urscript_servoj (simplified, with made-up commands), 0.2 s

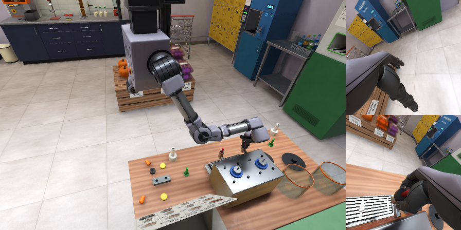R joints 20 22 75 53 -79 -62, 528 -352 199, -1 0 -100, 56 83 -1, 32, tips 15 23 124, 22 69 125, 5 70 125, -11 40 64, -27 38 58. L joints -21 7 133 -14 -81 33, 340 340 292, 0 0 -100, -87 -50 0, 96, tips 15 12 123, 26 -105 124, 5 -106 125, -16 -106 122, -40 -102 103. Torso joints 607. Base. Camera -174 -871 1038, 28 72 -64, 94 -34 3
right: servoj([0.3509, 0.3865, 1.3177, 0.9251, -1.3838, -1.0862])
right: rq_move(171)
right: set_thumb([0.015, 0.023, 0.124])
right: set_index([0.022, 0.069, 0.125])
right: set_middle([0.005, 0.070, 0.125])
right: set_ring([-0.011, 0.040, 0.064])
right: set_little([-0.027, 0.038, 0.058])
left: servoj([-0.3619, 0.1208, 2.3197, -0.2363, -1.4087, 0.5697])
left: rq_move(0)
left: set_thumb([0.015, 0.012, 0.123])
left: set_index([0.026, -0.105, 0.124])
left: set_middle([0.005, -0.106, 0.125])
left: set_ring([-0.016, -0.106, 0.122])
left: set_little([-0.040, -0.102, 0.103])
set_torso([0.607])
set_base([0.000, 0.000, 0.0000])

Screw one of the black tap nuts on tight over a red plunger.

right: servoj([0.2017, 0.3449, 1.5098, 0.6721, -1.1592, -0.5584])
right: rq_move(213)
right: set_thumb([0.019, 0.059, 0.110])
right: set_index([0.020, 0.050, 0.119])
right: set_middle([0.005, 0.050, 0.117])
right: set_ring([-0.011, 0.040, 0.061])
right: set_little([-0.027, 0.038, 0.056])
left: servoj([-0.3608, 0.1185, 2.3189, -0.2385, -1.4075, 0.5681])
set_base([0.000, 0.000, -0.0001])
